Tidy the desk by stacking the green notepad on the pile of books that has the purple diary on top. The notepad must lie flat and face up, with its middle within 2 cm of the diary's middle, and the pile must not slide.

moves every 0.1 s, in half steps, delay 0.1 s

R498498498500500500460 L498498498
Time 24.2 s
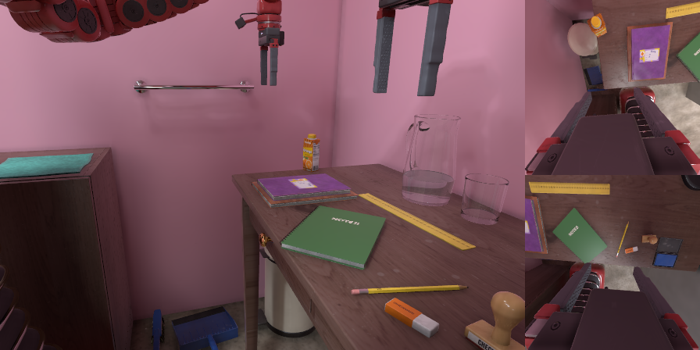C516 R545506363500600500528500404080e499444346 L503506500500600500528500404080e455444491

R507502505504502497460
R522510510509506496460
R544520520517512493460
R566532528524520489460 L498498500
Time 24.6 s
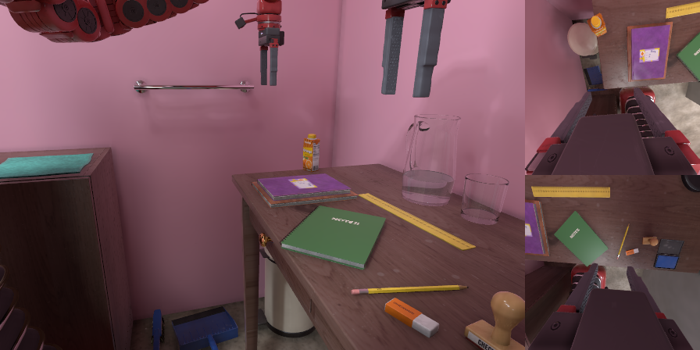C516 R546507364501600502527501404054e500444346 L503506500500600500529500404080e455444491

R580538534532524486460
R587540539536526483500
R580542538537528481500
R570538536537528479500
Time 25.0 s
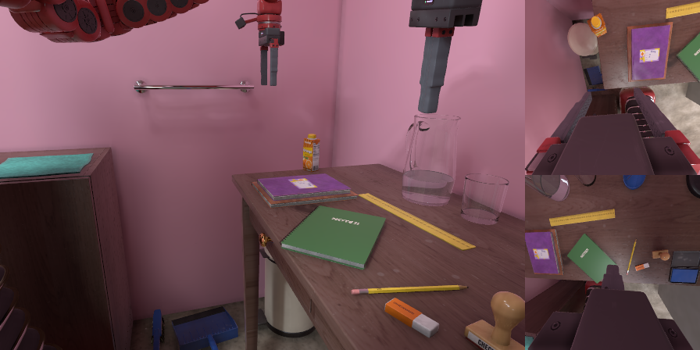C516 R559513370508598518515517403000e505448345 L503506500500600500528500404080e455444491

R555536535538530477500
R536534538538530477500e478616469 Le508498499
R526530540538530477500
R518530543538532477500 L498498498
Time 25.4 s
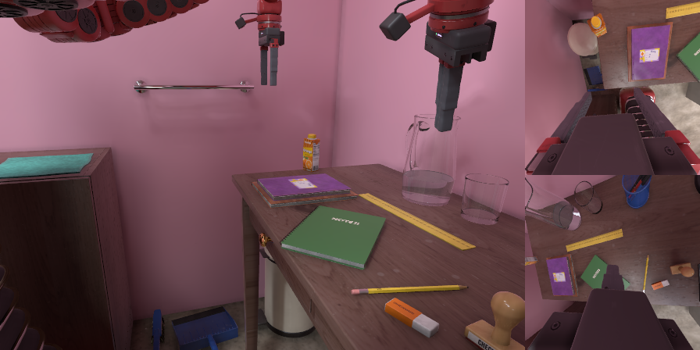C516 R567520376521591534503535406000e505462341 L503506500500600500528500404080e455444491

R510530545539532479500
R506530546539532479500
R500530545537532481500
R495530540538532483500
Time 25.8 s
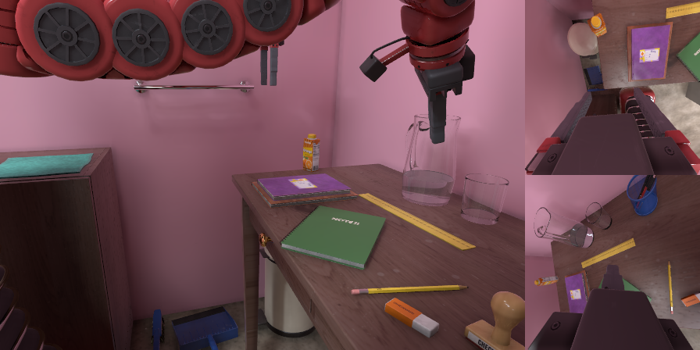C516 R569525383538580547493553415000e497482342 L503506500500600500529500404080e455444491

R485530537540532486500 L496498501
R474532533541532488500
R456534528539534491500
R439538523537534491500e405596601 Le504496499
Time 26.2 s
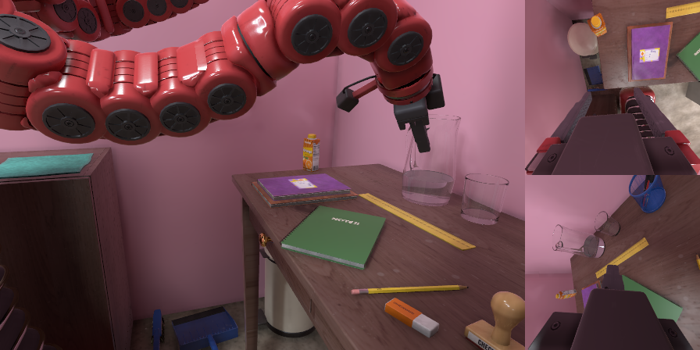C516 R567530389552565555485571431000e487500354 L503506500500600500528500404080e455444491

R422544518535536493500e391592604
R403552516532538496500e378590600
R388558511529538501500e364582590
R377560506525536504500
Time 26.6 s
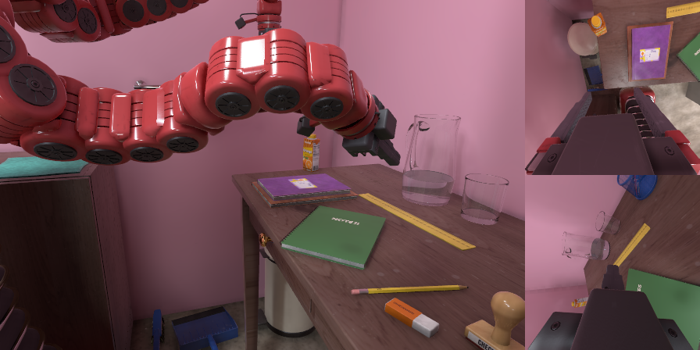C516 R555537392565553555475583450000e470514370 L503506500500600500528500404080e455444491

R374562503519534505500
R376568499516532507500
R382576497512530510500e359552538 L500498498
R392584498508528513500e369548526
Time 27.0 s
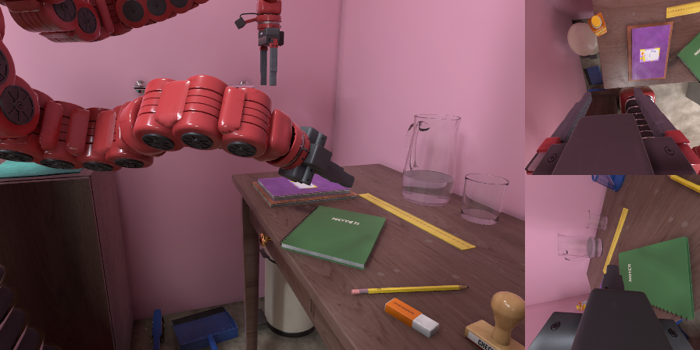C516 R538546392572549549466587464000e447524382 L503506500500600500528500404080e455444491

R411578500506524513500e390540518
R431562503506518511500e415522516
R454542504503512508500
R474522505503506504500
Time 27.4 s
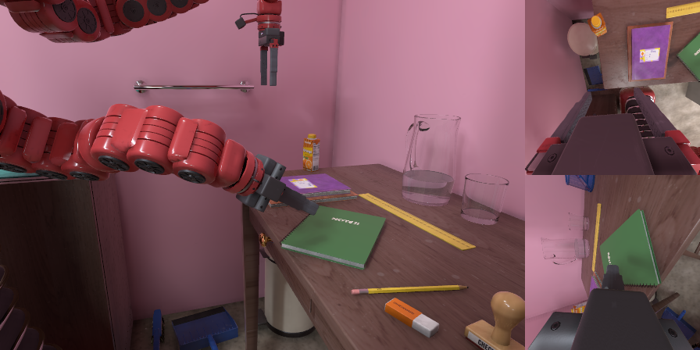C516 R522559391575552540455585474000e428530385 L503506500500600500528500404080e455444491

hold
hold
hold
hold
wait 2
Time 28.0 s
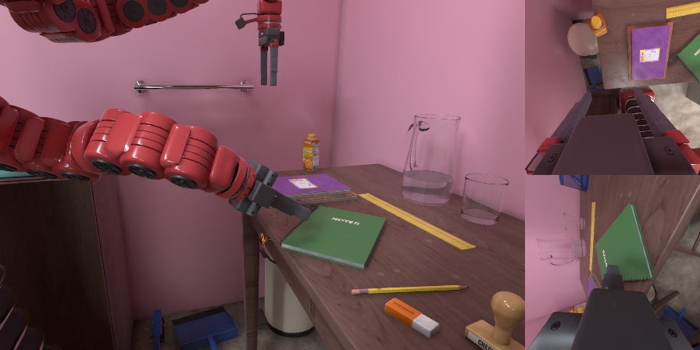C516 R520561392575553539453585476000e424531386 L503506500500600500528500404080e455444491

R498496498
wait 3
R498514498
R498530498
R498540498
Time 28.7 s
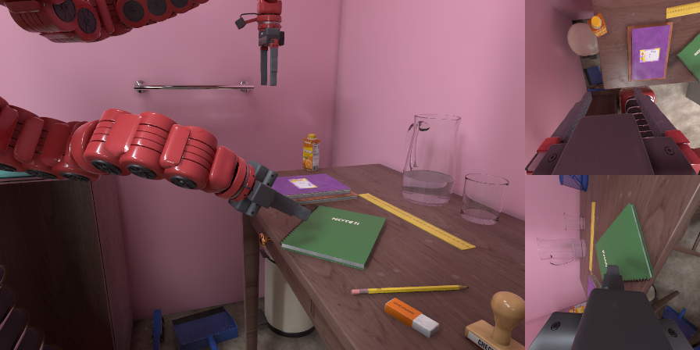C516 R520562392575553539453585476000e423531386 L503506500500600500528500404080e455444491

R498540498
R497536496
R498532498
R498522498
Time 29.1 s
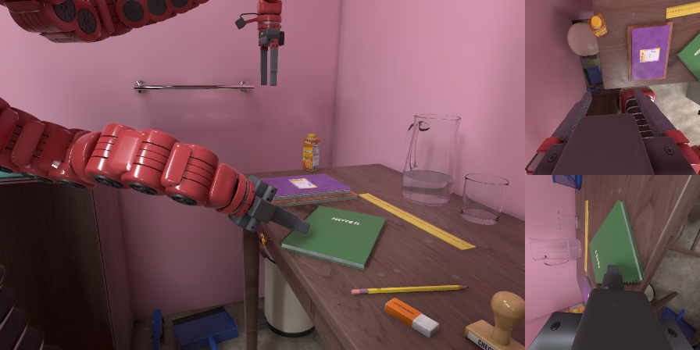C516 R520569392575553539453585476000e423534385 L503506500500600500528500404080e455444491

R495512497
R486506492
R476506490
R467506488
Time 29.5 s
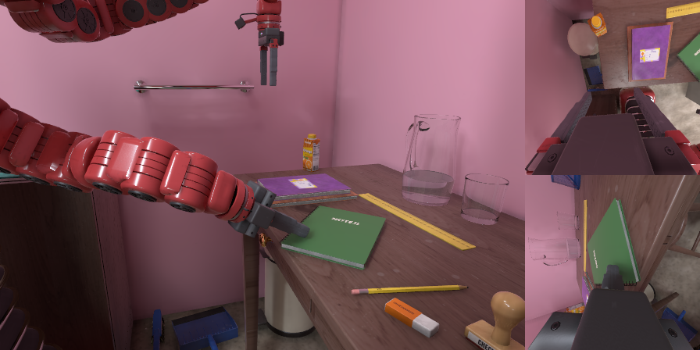C516 R519570392576552540454586476000e422535385 L503506500500600500529500404080e455444491

R468502490 L497496496
R476488492
R481474495500500500500
R480466491504500491500
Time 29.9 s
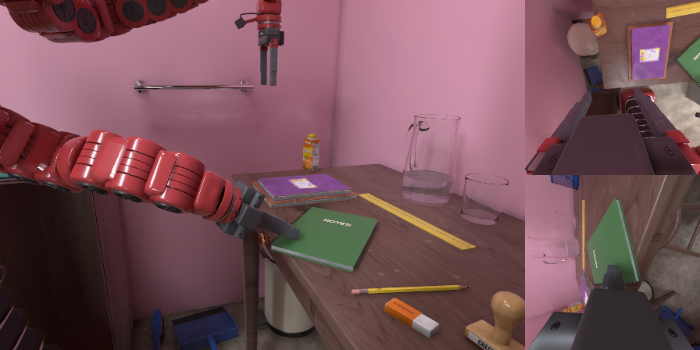C516 R515570390576552539454585476000e418535384 L503506500500600500528500404080e455444491

R468468483510500480500
R455478478515498469500
R444486472519500462500
R439488469521500460500
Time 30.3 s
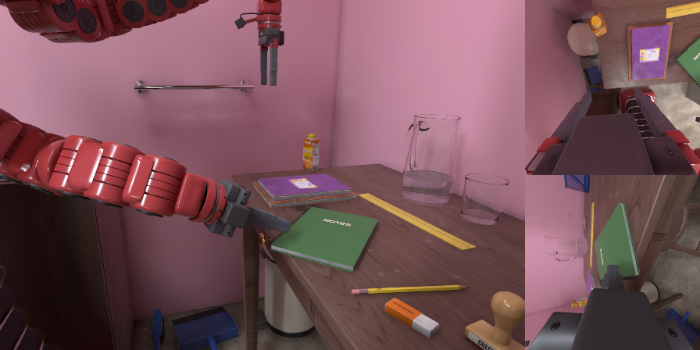C516 R510566388580542542463591480000e413536383 L503506500500600500528500404080e455444491

R439488467521502460500e454540506
R443484468519500460500e467546506
R444484474519500460500e470554502
R446486473518500464536e471552495
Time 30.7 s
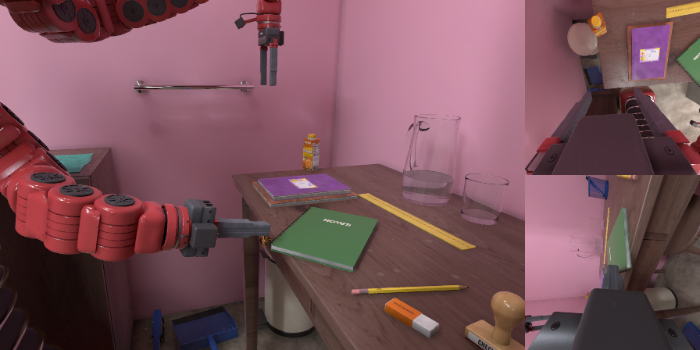C516 R501564383587519545483598491000e404542382 L503506500500600500529500404080e455444491

R453490476517498470500
R464494480512500477500
R477496486
hold
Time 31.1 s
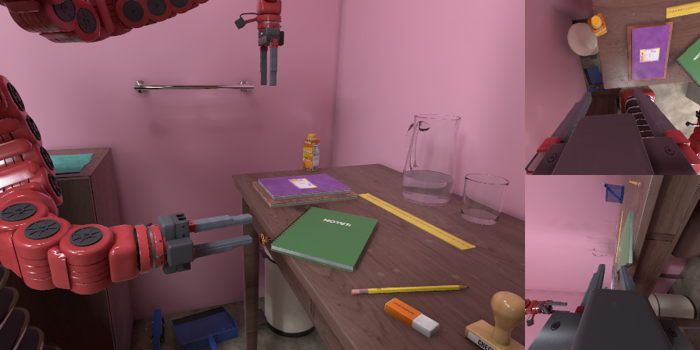C516 R494563380589502546499600499034e400549382 L503506500500600500528500404080e455444491

hold
hold
hold
hold
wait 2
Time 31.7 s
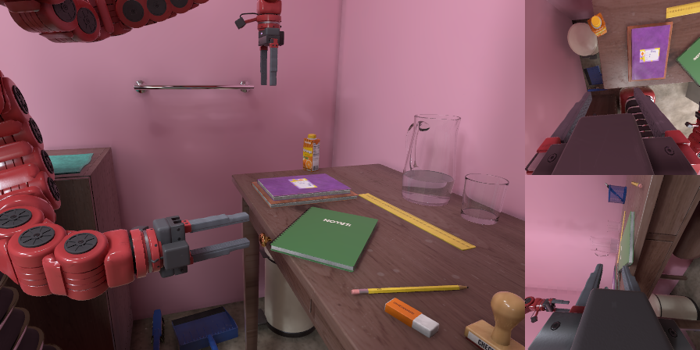C516 R493563379589500546500600500036e399550381 L503506500500600500528500404080e455444491

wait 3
R506520501
R515540503
R528556509
R537558513
R542546519
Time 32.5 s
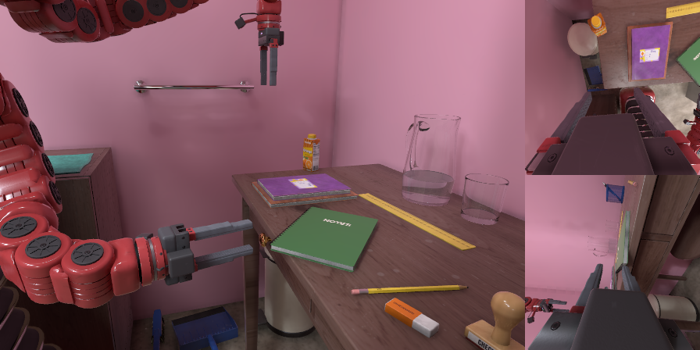C516 R495566380589500546501600500036e400552380 L503506500500600500528500404080e455444491

R545528522
R545514522
R542504519
R529500515
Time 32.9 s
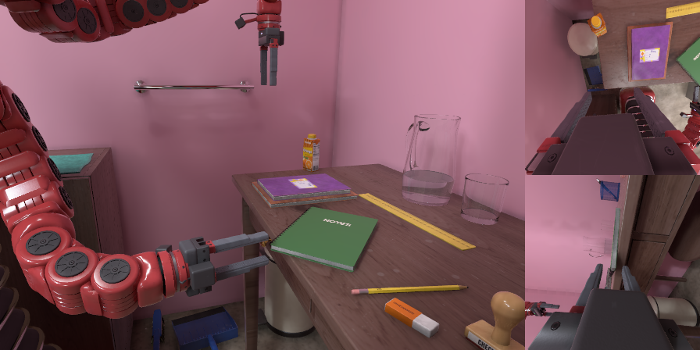C516 R502574383589499546501600500036e406554380 L503506500500600500528500404080e455444491

hold
hold
R500498500500500500464
hold
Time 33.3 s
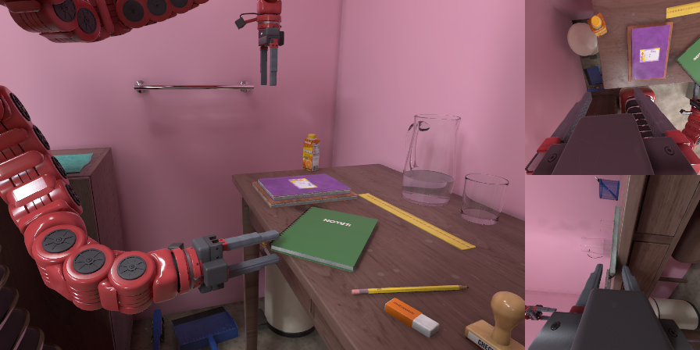C516 R506574385589500546500600500036e409554380 L503506500500600500528500404080e455444491

hold
hold
R498498498
hold
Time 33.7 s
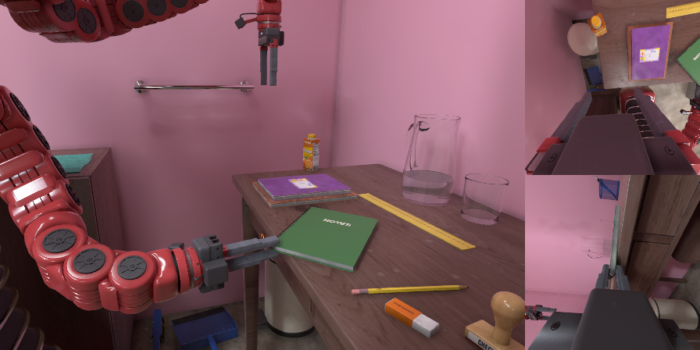C516 R506574385589500546500600500012e409554380 L503506500500600500528500404080e455444491

R498496498
R498484498
R498466498
R498448498
R500434498
R499430496503500495500
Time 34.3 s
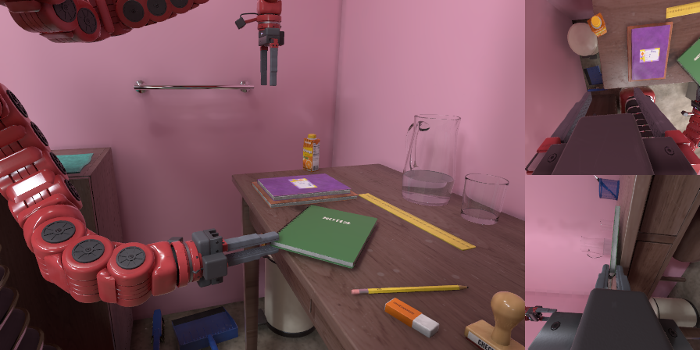C516 R506572385589502546498600499012e408551381 L503506500500600500528500404080e455444491

R500438498
R499454496
hold
hold
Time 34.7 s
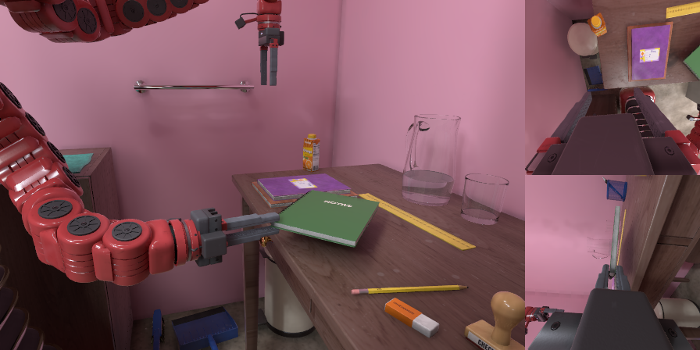C516 R506562385589502546499600499012e408547383 L503506500500600500528500404080e455444491

hold
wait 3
R500494500
hold
hold
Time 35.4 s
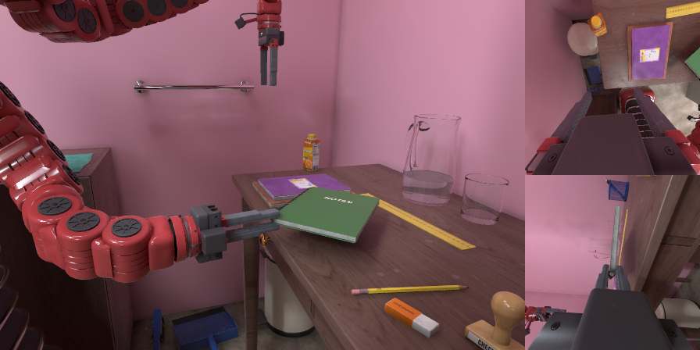C516 R506560385589501546499600499012e408547383 L503506500500600500528500404080e455444491

hold
R497496515502502498500
R494496536
R491494563502504498500
R487494586502504498500
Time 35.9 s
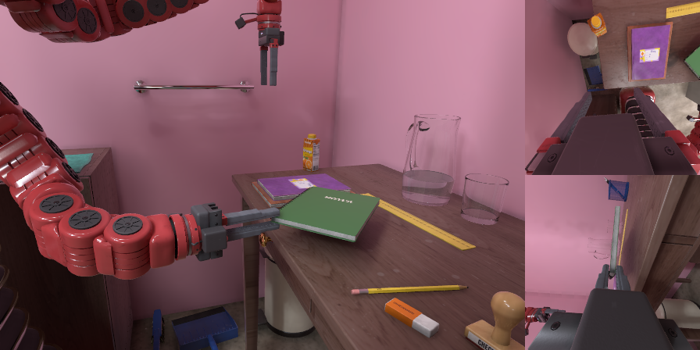C516 R506560386589501545499600499012e407546385 L503506500500600500528500404080e455444491

R485494606501506496500
R482494625501506496500e457456553
R482492635501508496500e448468540
R480494644502508498500e449480532
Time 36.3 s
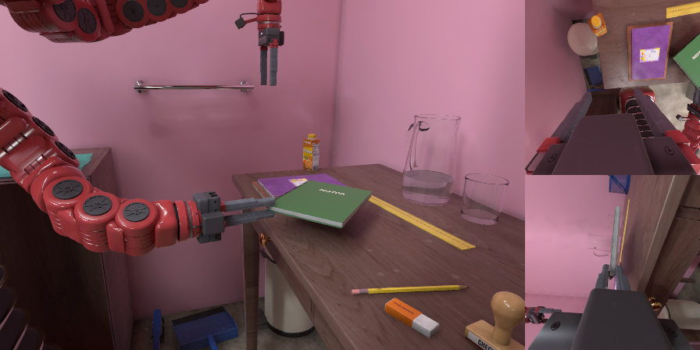C516 R505560399591501542499600499012e402538394 L503506500500600500528500404080e455444491

R478496646502506498500e461486532
R477500649502506500500e477486541
R476500647502506500500e493486550
R477500640502506500500e504488554
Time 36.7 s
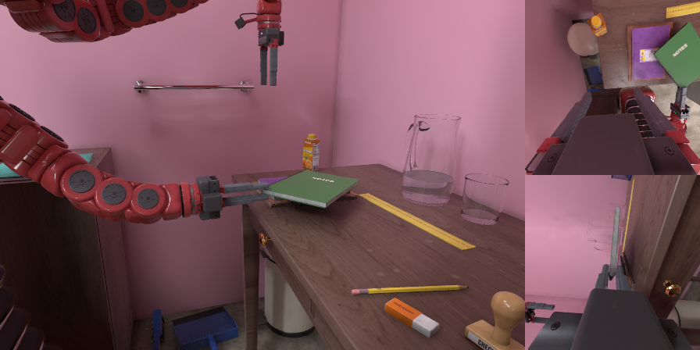C516 R502560421593500536500600499012e395533400 L503506500500600500528500404080e455444491

R481498628502504498500e512484555
R483498609502504498500e518488554
R487500586
R491502563501504496500
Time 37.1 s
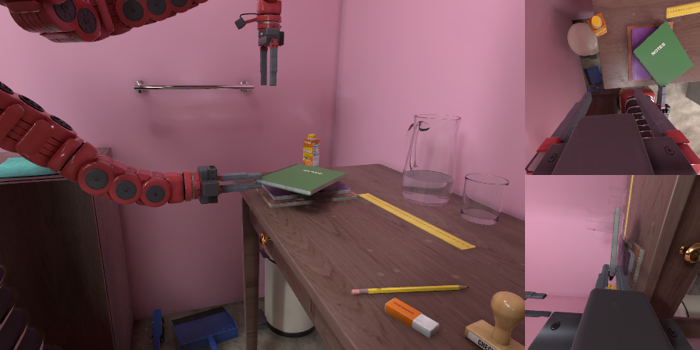C516 R498560443595501532499600500012e395530409 L503506500500600500529500404080e455444491

R495512542
R499522527
R501528514
R499528506
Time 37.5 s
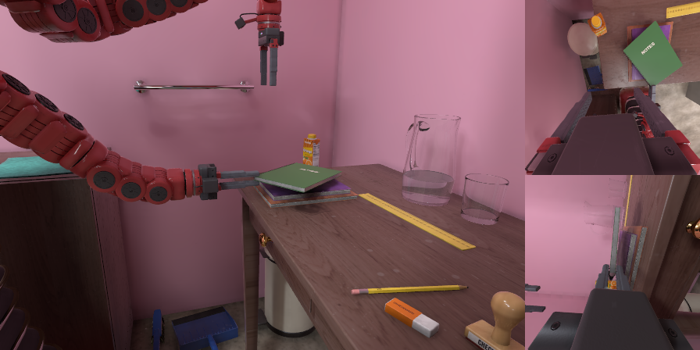C516 R497563453595501530499600499012e397530414 L503506500500600500528500404080e455444491

R500522498
hold
hold
hold
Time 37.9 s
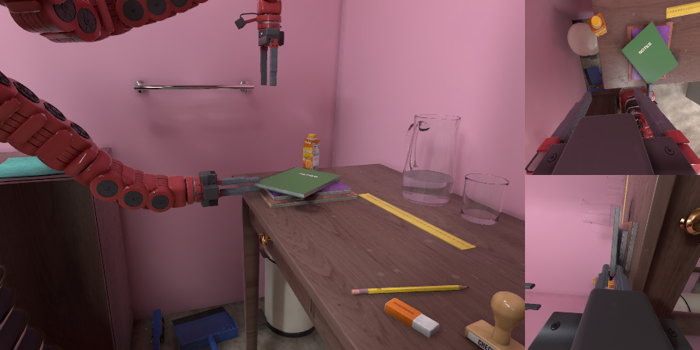C516 R497566454595500530500600500012e399534414 L503506500500600500528500404080e455444491

hold
R500498498500500500511
hold
hold
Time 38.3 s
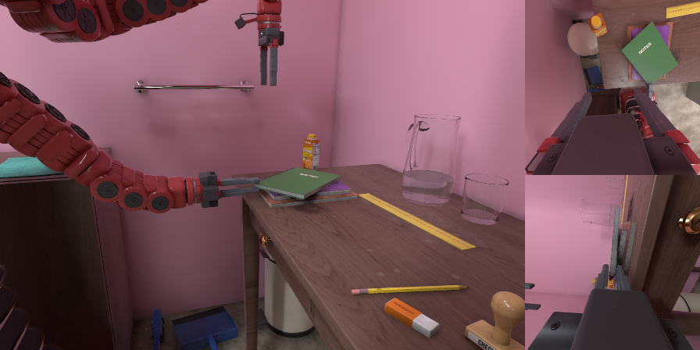C516 R497567454595500530501600500021e399534414 L503506500500600500528500404080e455444491

hold
R495496497
R478496492
R457494486
R432480476
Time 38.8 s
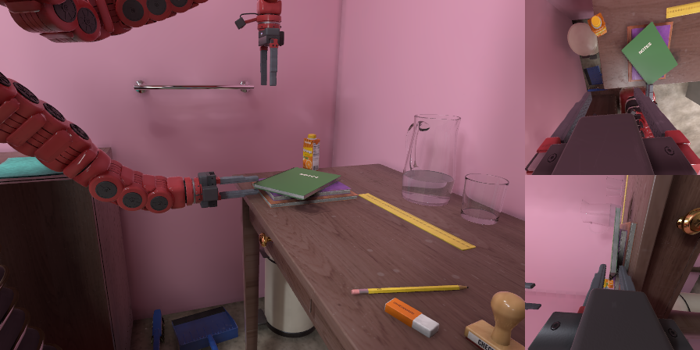C516 R496567454595500530500600500023e398534414 L503506500500600500528500404080e455444491

R421466468
R431460468
R453462468e452464484
R475466472e463488466
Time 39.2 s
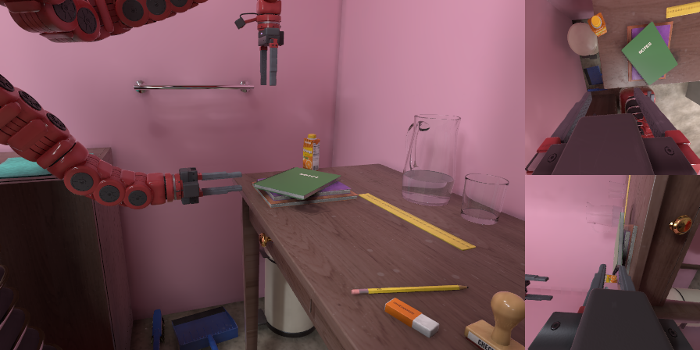C516 R485562449595500531500600500023e388529413 L503506500500600500528500404080e455444491

R483470473498504498500e463516444
R486466480500502500500e465528431
R484462493e473526440
R484460499504500501540e478512455
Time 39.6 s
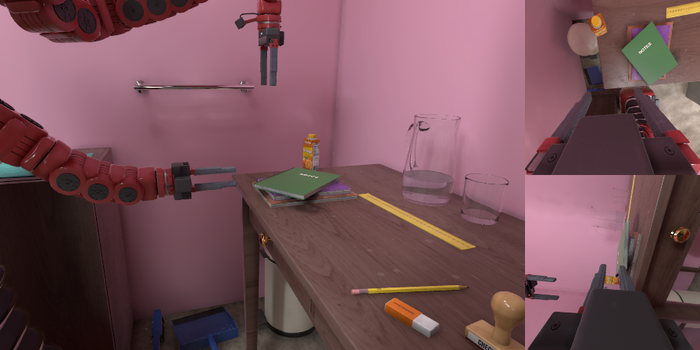C516 R483558445596499530501600499023e382529405 L503506500500600500528500404080e455444491

R482454493502500502540e476502458
R481452485502500500540e476502460
R484460489502500500540e482502469
R488472490502500500528
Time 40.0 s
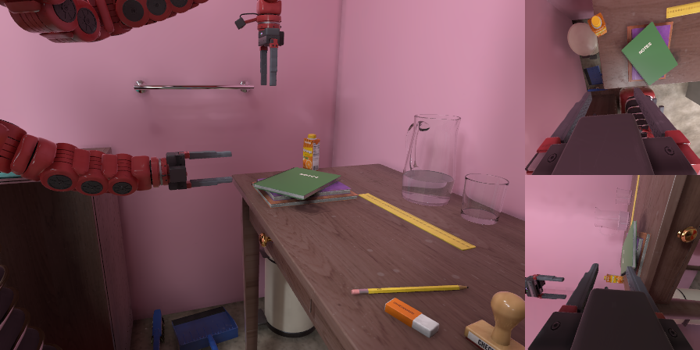C516 R480552444595500530500600500059e378531397 L503506500500600500528500404080e455444491

R493488497
hold
R500496498
hold
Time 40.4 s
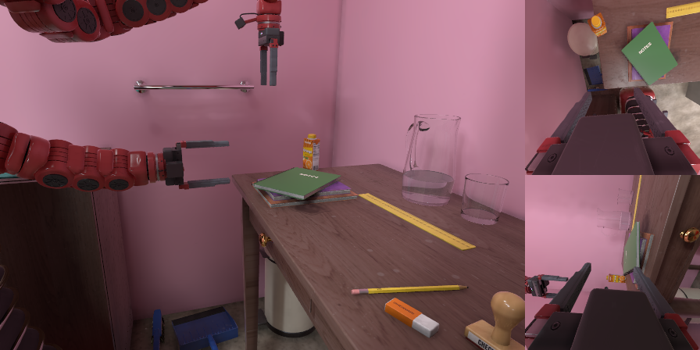C516 R479550444595500530500600500080e377531395 L503506500500600500528500404080e455444491

hold
hold
hold
hold
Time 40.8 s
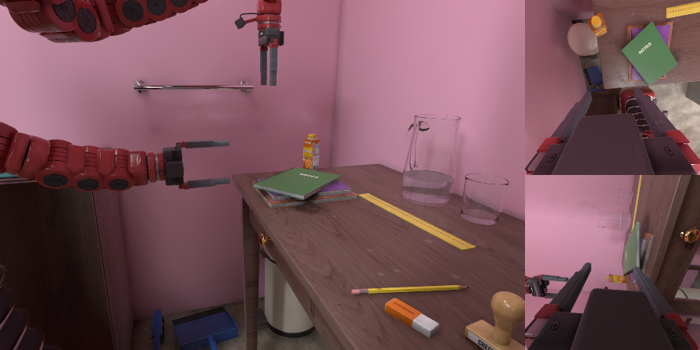C516 R479549443595500530500600500080e377531395 L503506500500600500528500404080e455444491

hold
hold
hold
hold
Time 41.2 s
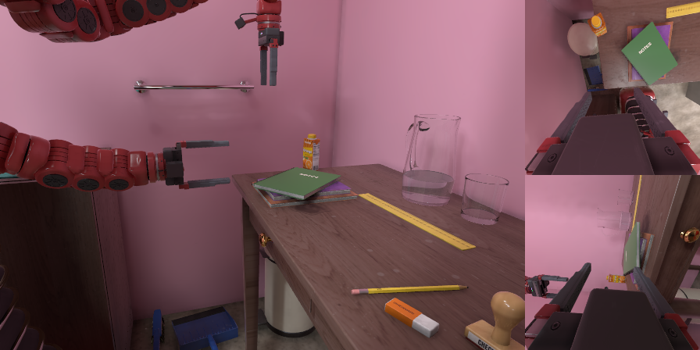C516 R479549443595500530500600500080e377531395 L503506500500600500528500404080e455444491

done
